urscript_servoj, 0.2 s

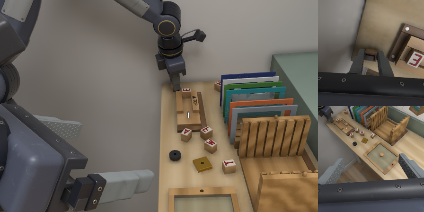R joints -24 -18 -16 125 17 38 126, 377 -138 269, 53 58 -62, 72 -69 -4, 110. L joints 11 32 -9 95 -38 46 17, 482 411 26, 6 24 -97, 19 -96 -22, 26. Torso joints 458. Camera 451 -374 488, -3 82 -57, 100 -2 -8
servoj([-0.4271, -0.3124, -0.2811, 2.1786, 0.2993, 0.6617, 2.1932]) # right
rq_move(0) # right
servoj([0.1964, 0.5502, -0.1505, 1.6570, -0.6676, 0.7953, 0.3026]) # left
rq_move(195) # left
set_torso([0.458])

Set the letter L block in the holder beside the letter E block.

servoj([-0.4274, -0.3110, -0.2816, 2.1778, 0.2998, 0.6616, 2.1928]) # right
servoj([0.1965, 0.5516, -0.1503, 1.6560, -0.6674, 0.7952, 0.3027]) # left
rq_move(255) # left
